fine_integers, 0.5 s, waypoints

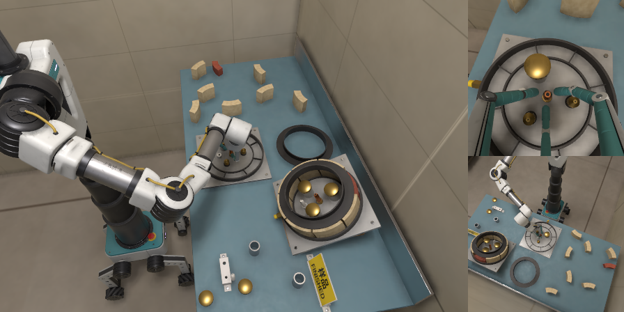R 546 59 56, -6 47 -88, 93 -30 -23, 31, tips 0 -22 199, 20 11 200, -19 10 199. Base. Camera 448 -791 1086, 8 62 -78, 98 -18 -4
54579,5928,5639,-22129,-15167,-3090,3115,0,-2168,19898,1972,1146,19953,-1871,1047,19914,0,0,0

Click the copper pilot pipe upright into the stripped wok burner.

54700,6459,6372,-23602,-19980,-522,3201,0,-2272,19998,1950,1143,19948,-1964,1105,19962,2,0,-1
